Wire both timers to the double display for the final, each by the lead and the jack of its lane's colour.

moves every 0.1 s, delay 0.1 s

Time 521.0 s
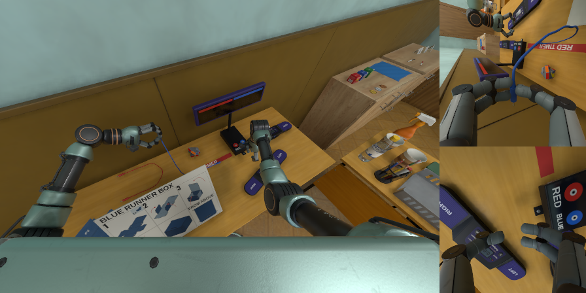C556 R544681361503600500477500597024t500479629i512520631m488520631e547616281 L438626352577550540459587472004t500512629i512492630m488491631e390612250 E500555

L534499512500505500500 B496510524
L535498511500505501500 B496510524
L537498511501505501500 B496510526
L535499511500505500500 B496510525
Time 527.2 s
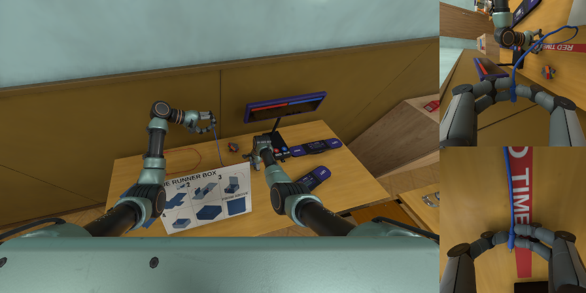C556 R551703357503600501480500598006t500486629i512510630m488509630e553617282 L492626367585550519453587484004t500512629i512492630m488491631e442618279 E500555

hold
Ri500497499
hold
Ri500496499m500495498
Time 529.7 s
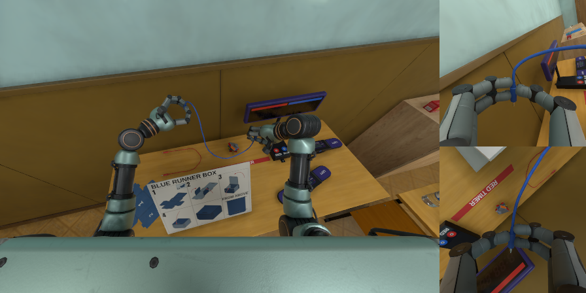C556 R534619347458578547415448510004t500488629i512509630m488508631e560627261 L466595365564503577565550443004t500512629i512492630m488491631e422628249 E500555

R489445491517485499500
R490454493514489500500 L500499499
R492464495510492500500
R494471496507495500500
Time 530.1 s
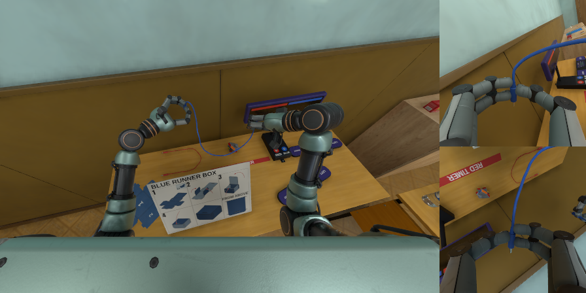C556 R530599345450568554415450484004t500488629i512509630m488508631e560625268 L466595365564503577565550443004t500512629i512492630m488491631e422628249 E500555

R497483497504497500500
R499494498
hold
hold
hold
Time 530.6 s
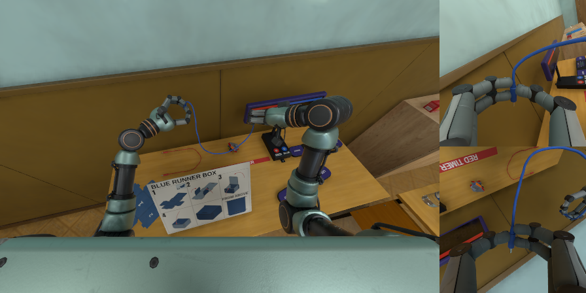C556 R529595344449566555415451480004t500488629i512509630m488508631e560624270 L466595365564503577565550443004t500512629i512492630m488491631e422628249 E500555

hold
L499500500
R501500499
hold
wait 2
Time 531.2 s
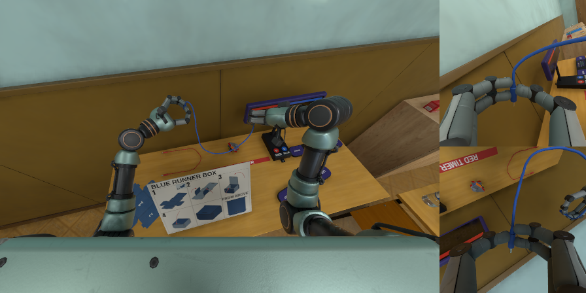C556 R529595344449566555415451481004t500488629i512509630m488508631e560624270 L466595365564503577565550443004t500512629i512492630m488491631e422628249 E500555

hold
B500498500
B501493498
B503484496
B505474494
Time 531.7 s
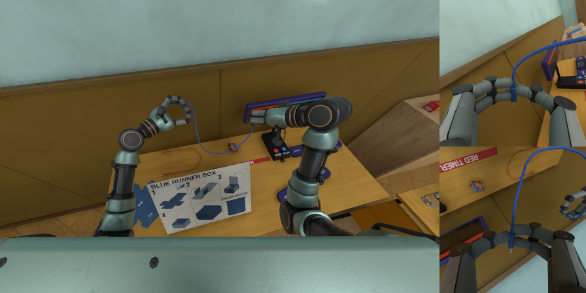C556 R529595344449566555415451481004t500488629i512509630m488508631e563624270 L466595365564503577565550443004t500512629i512492630m488491631e424628250 E500555

B506465493
B508457491
B509451490
B510444488
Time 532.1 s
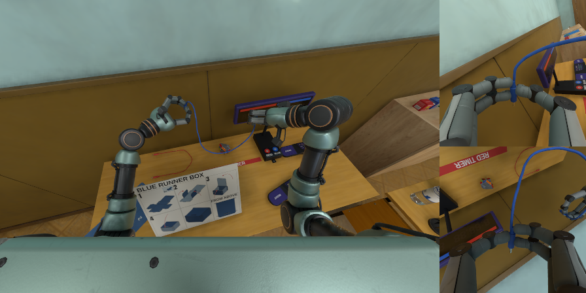C556 R529595344449566555415451481004t500488629i512509630m488508631e564624270 L466595365564503577565550443004t500512629i512492630m488491631e425628250 E500555

B510438487
R501499498500500500500 B511433485
R504499499 B512431485
B513427484
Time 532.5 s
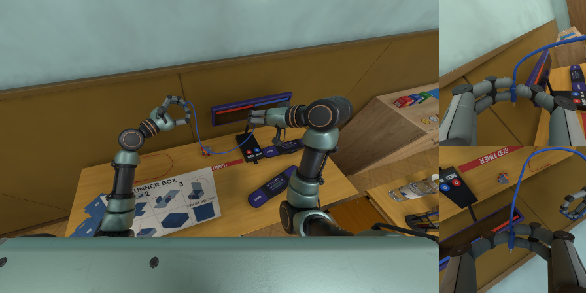C556 R529595344449566555415451481004t500488629i512509630m488508631e565624270 L466595365564503577565550443004t500512629i512492630m488491631e427628250 E500555

B512429485
B512430485
B512431485
B511433485
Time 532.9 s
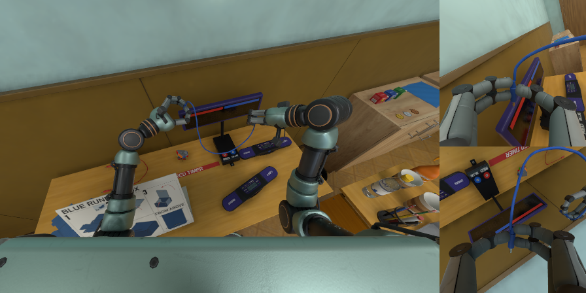C556 R529595344449566555415451481004t500488629i512509630m488508631e564624270 L466595365564503577565550443004t500512629i512492630m488491631e425628250 E500555

B510438486
B510443487
B509448489
B508456491
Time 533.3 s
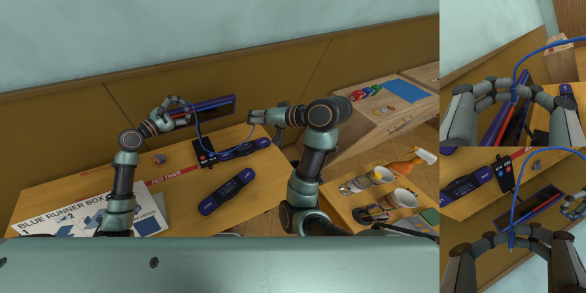C556 R529595344449566555415450481004t500488629i512509630m488508631e561624270 L465595365564504577565550443004t500512629i512492630m488491631e423628250 E500555

B507463492
B505472494
B503481496
B502490498
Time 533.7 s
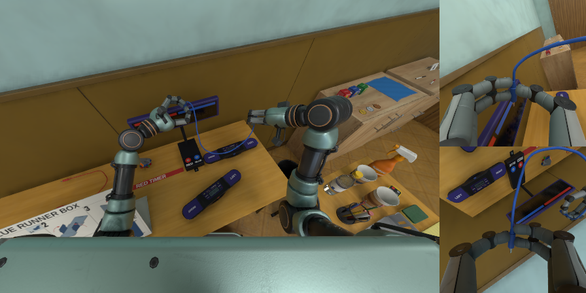C556 R528595344449566555415450481004t500488629i512509630m488508631e559624269 L465595365564504577565550443004t500512629i512492630m488491631e421628249 E500555

hold
hold
hold
hold
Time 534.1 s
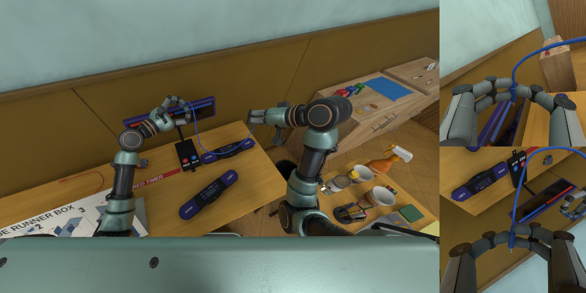C556 R529595344449566555415451481004t500488629i512509630m488508631e560624270 L466595365564503577565550443004t500512629i512492630m488491631e422628249 E500555

hold
hold
hold
hold
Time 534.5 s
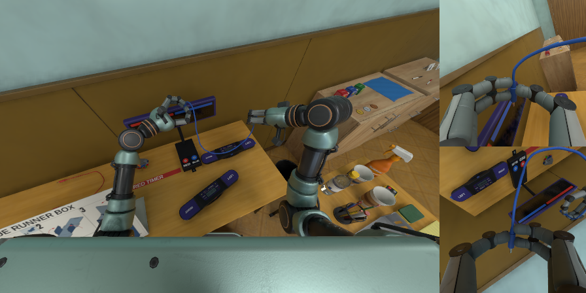C556 R529595344449566555415451481004t500488629i512509630m488508631e560624270 L466595365564503577565550443004t500512629i512492630m488491631e422628249 E500555

hold
hold
R501501499 L500501499
R501506499e500506500 L501505499e500506501
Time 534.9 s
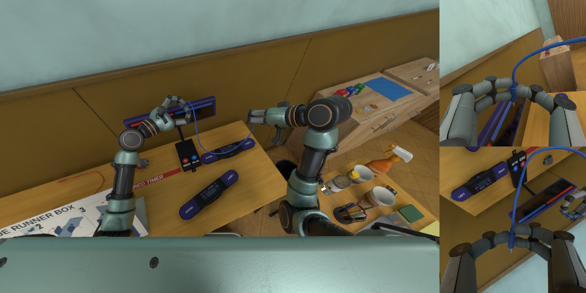C556 R529595344449566555415451481004t500488629i512509630m488508631e560624270 L466595365564503577565550443004t500512629i512492630m488491631e422628249 E500555

R500512499e499513501 L501512499e501514501
R500519498e499520501 L500519499e501520501
R500523499e500522498 L500523499e500522500
R500526499e500524496 L500526499e501522498
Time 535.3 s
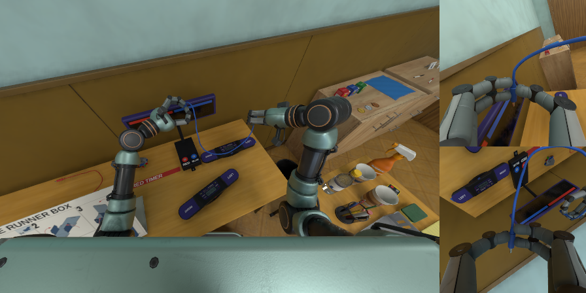C556 R529596344449566555415451481004t500488629i512509630m488508631e560625269 L466596365564503577565550443004t500512629i512492630m488491631e422629249 E500555

R500524499e500523497 L500523498e501522499
R500521498e500521500 L500520498e500521500
R500520498e500521501 L500520499e500522501
R500520499e500521501 L500521499e501521501
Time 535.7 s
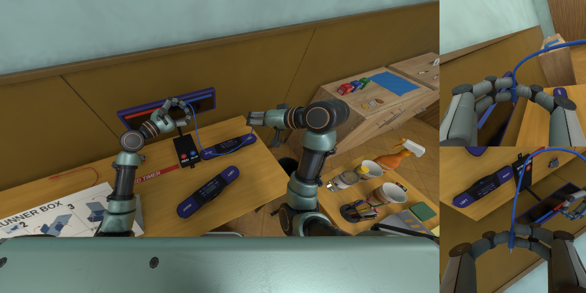C556 R529597344449566555415451481004t500488629i512509630m488508631e560626268 L466597365564503577565550443004t500512629i512492630m488491631e422629248 E500555

R501520499e500521502 L500520499e501522501
R501520499e501521501 L500520499e501521501
R500521499e500522500 L500520499e501522501
R500520499e500521501 L501519499e501521501
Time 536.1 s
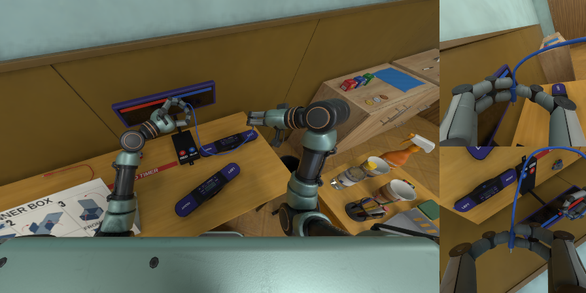C556 R529597344449566555415451481004t500488629i512509630m488508631e560625268 L466597365564503577565550443004t500512629i512492630m488491631e422629248 E500555

R500520499e500521501 L500520499e501522501
R500520499e500521501 L500520499e500522501
R500521499e500522501 L500521499e500522501
R500518499e500521503 L500518499e500521502
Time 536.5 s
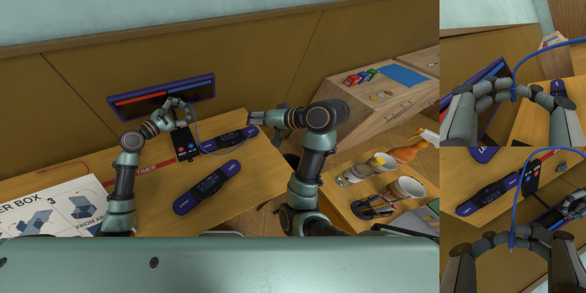C556 R529597344449566555415451481004t500488629i512509630m488508631e560626268 L466597365564503577565550443004t500512629i512492630m488491631e422629248 E500555

R501514499e501519507 L500514499e499521504
R501508498e500512506 L500508499e500514503
hold
hold
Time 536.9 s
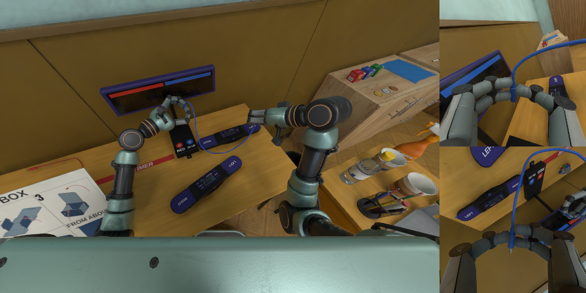C556 R529595344449566555415451481004t500488629i512509630m488508631e560623270 L466595365564503577565550443004t500512629i512492630m488491631e422628249 E500555

hold
R500500499
L501500499
hold
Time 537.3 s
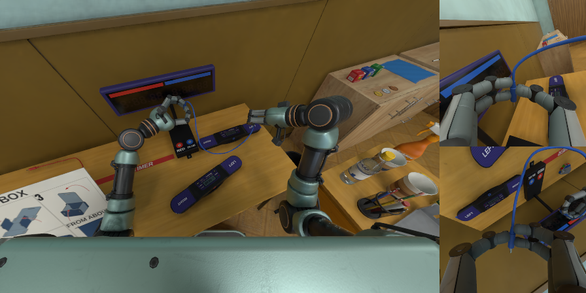C556 R529595344449566555415451481004t500488629i512509630m488508631e560624270 L465595365564503577565550443004t500512629i512492630m488491631e422628249 E500555

hold
hold
L496511498498497498500
L493525498495494495500t500489493i500508495m500510494
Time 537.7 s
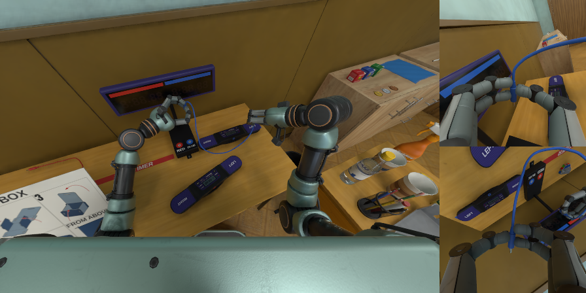C556 R529595344449566555415451481004t500488629i512509630m488508631e560624270 L465596365563504578566549444004t500512629i512492630m488491631e422628248 E500555

L491540497492491490500t500488492i500509494m500512493
L490549496490487487500
L489556496488484484500
L489556497488484483500t500488493i500509495
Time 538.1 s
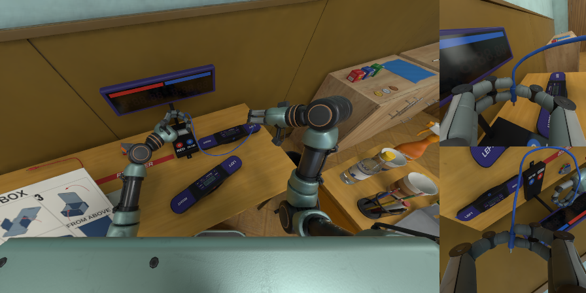C556 R529595344449566555415451481004t500488629i512509630m488508631e560624270 L461616365550505587583528451003t500512629i512492630m488491631e429630236 E500555

L491548497491486485500
L494539498493488488500
L496530498495492492500
L498523499497496495500
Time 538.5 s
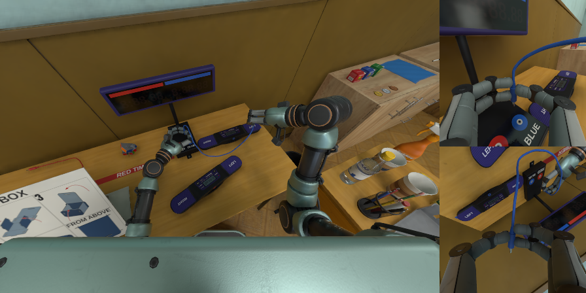C556 R529595344449566555415451481004t500488629i512509630m488508631e560624270 L457634364536507593593507464003t500512629i512492630m488491631e436631230 E500555

L499512499
L500503499500499500500
hold
hold
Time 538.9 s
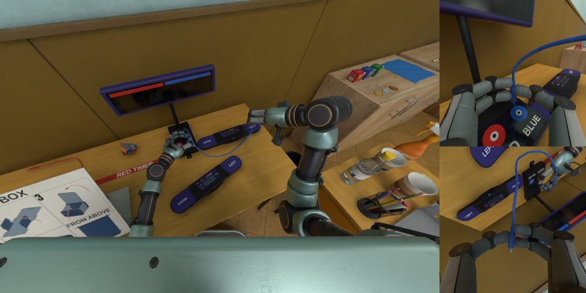C556 R529595344449566555415451481004t500488629i512509630m488508631e560624270 L457637364534507594594506466003t500512629i512492630m488491631e437631230 E500555

hold
hold
Lt500487491i500511494m500512493
L501501500t500486491m500513493
L503503500m500513492
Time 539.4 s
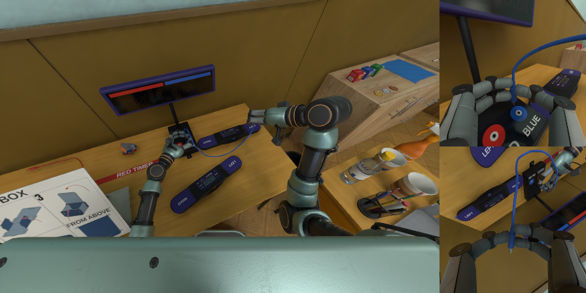C556 R529595344449566555415451481004t500488629i512509630m488508631e560624270 L457637364534507594594506465003t500511629i512492630m488491631e437631230 E500555

L503504500
L503504500501500501500
L503504500
L503504499
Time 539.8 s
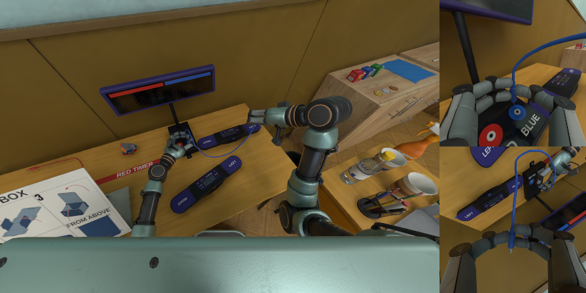C556 R529595344449566555415451481004t500488629i512509630m488508631e560624270 L458639364534507594594507466003t500511629i512492630m488491631e439631230 E500555

L503504499
L503504500
L503504500500500501500
L503504500
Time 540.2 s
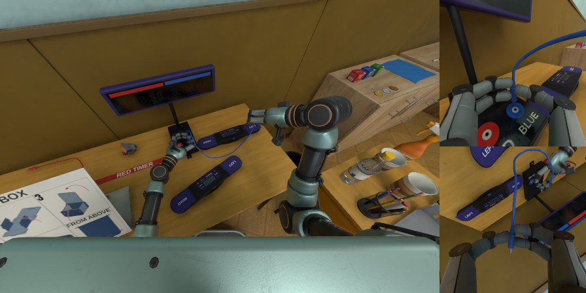C556 R529595344449566555415451481004t500488629i512509630m488508631e560624270 L460641365534507594594507466003t500511629i512492630m488491631e440631230 E500555

L502505499
L500504499
L499505499
L500505499
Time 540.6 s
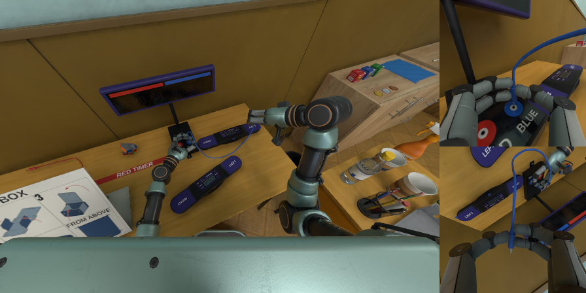C556 R529595344449566555415451481004t500488629i512509630m488508631e560624270 L460643365534507594594508466003t500511629i512492630m488491631e441631231 E500555

L500505499
L500505499
hold
hold
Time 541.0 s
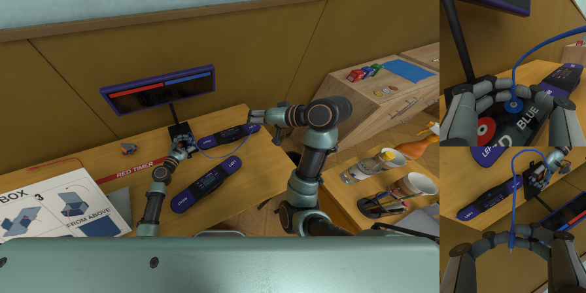C556 R529595344449566555415451481004t500488629i512509630m488508631e560624270 L460645365534507594594508466003t500511629i512492630m488491631e441631231 E500555

L500499500500500500500
L500499499
hold
hold
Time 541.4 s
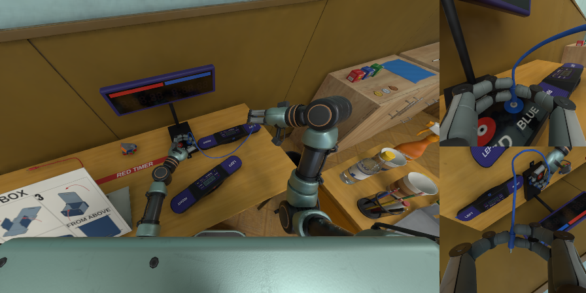C556 R529595344449566555415451481004t500488629i512509630m488508631e560624270 L460645365534507594594508466003t500511629i512492630m488491631e441631231 E500555

hold
hold
L500500499
L500502499
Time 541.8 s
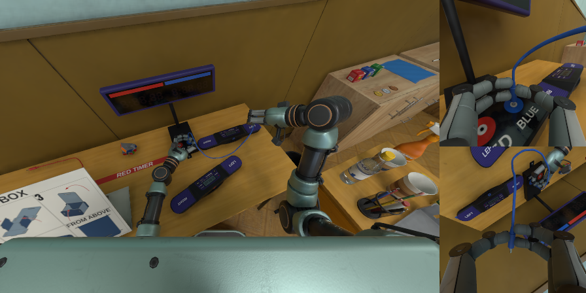C556 R529595344449566555415451481004t500488629i512509630m488508631e560624270 L460645365534507594594508466003t500511629i512492630m488491631e441631231 E500555

L500504499
L500506499
L500508499
L500507499
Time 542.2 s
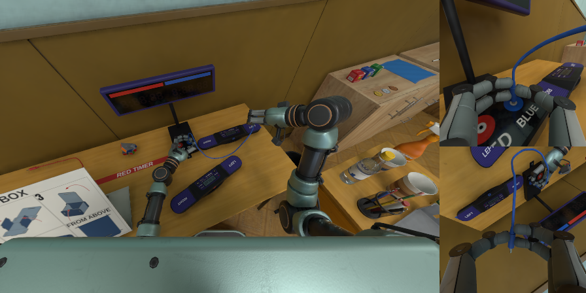C556 R529595344449566555415451481004t500488629i512509630m488508631e560624270 L460646365534506594594508466003t500511629i512492630m488491631e441631232 E500555

L499508499
L499510499
L500512499
L500513499
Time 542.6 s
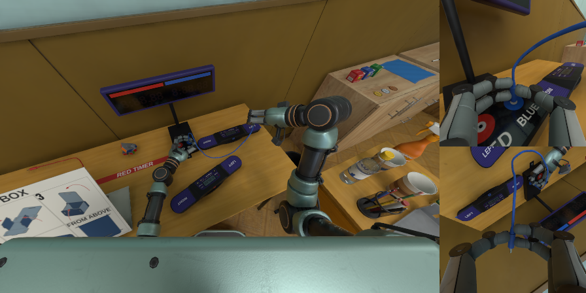C556 R529595345449566555415451481004t500488629i512509630m488508631e560624271 L460647365534506594594508466003t500511629i512492630m488491631e441631232 E500555

L500511499
L500513499
L500515499
L500501501500500500500
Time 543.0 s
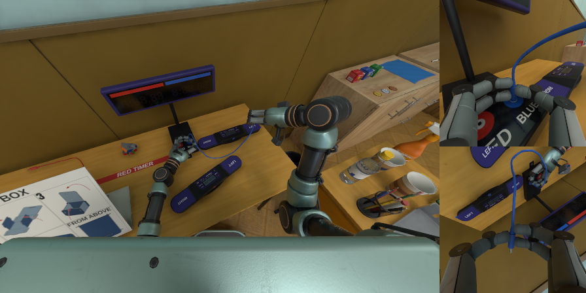C556 R529595345449566555415451481004t500488629i512509630m488508631e560624271 L460648366534505594594508466003t500511629i512492630m488491631e441631233 E500555

L500499501499500500500
L500500501
hold
hold
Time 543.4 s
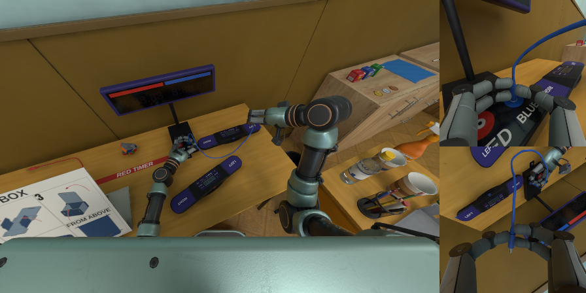C556 R529595345449566555415451481004t500488629i512509630m488508631e560624271 L460648365534506594594508466002t500511629i512492630m488492630e441631232 E500555

hold
hold
L500500500
L499499499499500501500t500487492i500510495m500512494
L498497498t500488493i500509495m500511494
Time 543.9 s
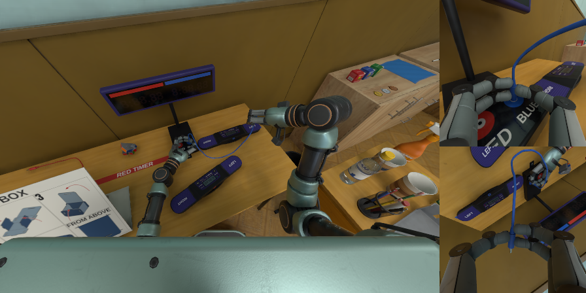C556 R529595344449566555415451481004t500488629i512509630m488508631e560624270 L460648365534507594594508466003t500512629i512492630m488492631e441631231 E500555

Lt500493495i500505497m500506496
Lt500501498i500496499m500497498
Lt500507501i500490501m500490500
Lt500508501i500489501m500489500
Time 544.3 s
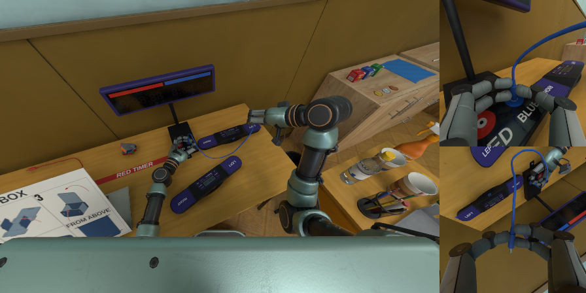C556 R529595344449566555415451481004t500488629i512509630m488508631e560624270 L460647364534507594594508466008t500514629i512489630m488489630e440631231 E500555

Lt500508501
Lt500503499i500497500m500496500
Lt500500499m500499500
R500501500 L499498497t500502500i500498500m500498500
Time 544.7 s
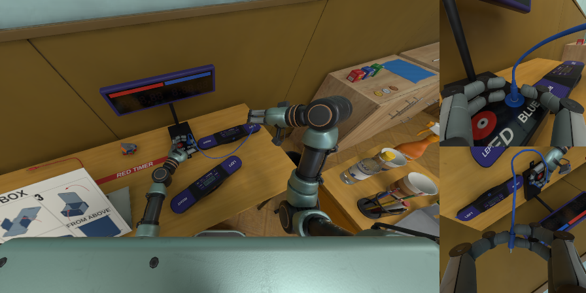C556 R529595344449566555415451481004t500488629i512509630m488508631e560624270 L460647364534507594594508466022t500520629i512481631m488481630e440631231 E500555

R498512502498498498500 L496493487t500510500i500489500m500489500
R496525505497495495500 L492487475500501499500t500515505i500481508m500482508
R494537509494491493500 L483484468498504495500t500515507
R493544512493488491500 L478482468495507491500m500490506
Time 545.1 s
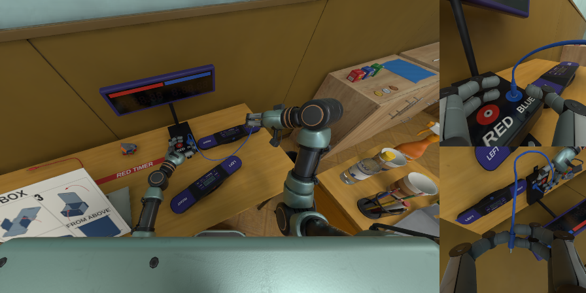C556 R527605347449572548414455477004t500488629i512509630m488508631e556624268 L456643356536508593593505463050t500533633i512466637m488466637e434630223 E500555

R494539511493489492500 L487478481492506492500
R495531509494491493500 L499474495491504495500i500499500
R498524507496493495500 L507472503492502498500
R498523506496493495500 L508472504492502498500
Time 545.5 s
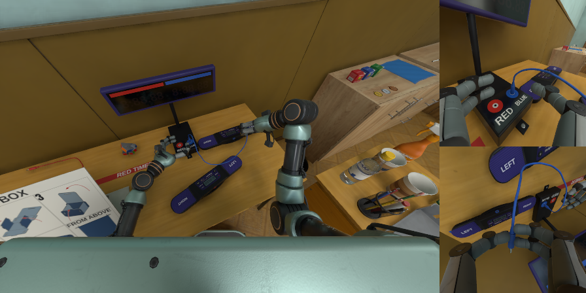C556 R525619351451580535414461468004t500488629i512509630m488508631e552624270 L454634352543515589590494457058t500538637i512462638m488463638e424628220 E500555

R497524506496492495500 L508470505490503498500t500501501
R495532509494489494500 L514463510485504497500
R494542512491486492500 L522455516480504497500t500501500
R494543513491485492500 L531461523475505496500
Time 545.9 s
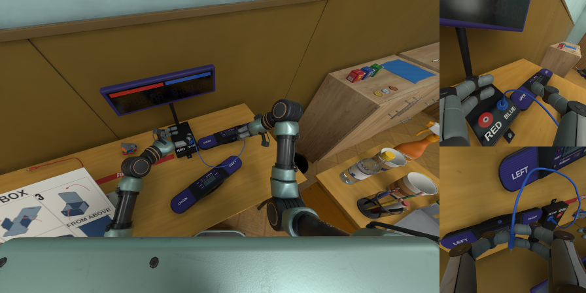C556 R524633355454587519416465458004t500488629i512509630m488508631e550621274 L460619356548531582588482455059t500539637i512462638m488463638e426630234 E500555

R495541511491486493500 L540472528471507494500
R496535508493488495500 L548491529470508493500
R497527505495491496500 L552511529472509492500
R499517501497495497500 L552528527476509492500
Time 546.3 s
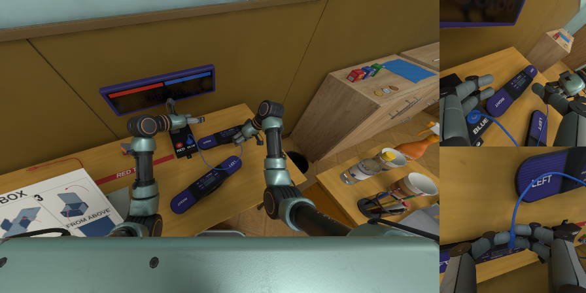C556 R521649357460592502422467448004t500488629i512509630m488508631e547617280 L478615368560554559580456460059t500539637i512462638m488463638e445625265 E500555

R500507499 L549537525479508492500
R500501499 L546541524483506493500
L543540524487504493500
L542537523489503494500
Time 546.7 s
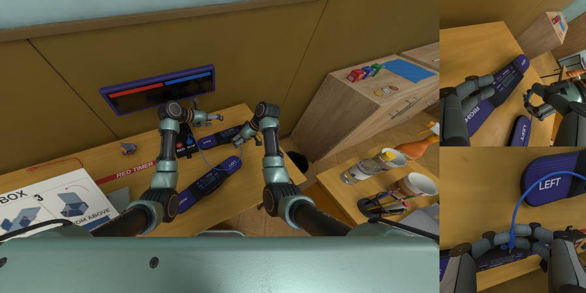C556 R521651358461592500422467447004t500488629i512509630m488508631e547617280 L499631378571560537570437466060t500539637i512462638m488463638e454616279 E500555

L539529522491500495500
L533521520494498497500
L525517516496497498500
L515512510
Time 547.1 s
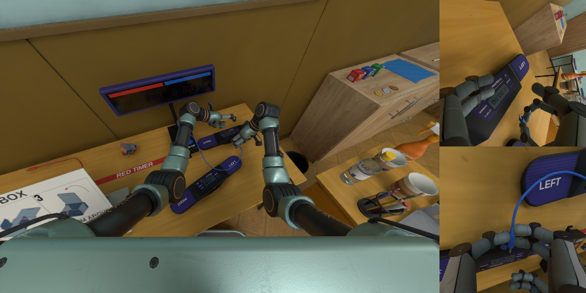C556 R521651357461592500422467447004t500488629i512509630m488508631e547617280 L513642387574560531567430474060t500539637i512462638m488463638e458607289 E500555

L506506504
hold
L499499499500499500500
L499499499
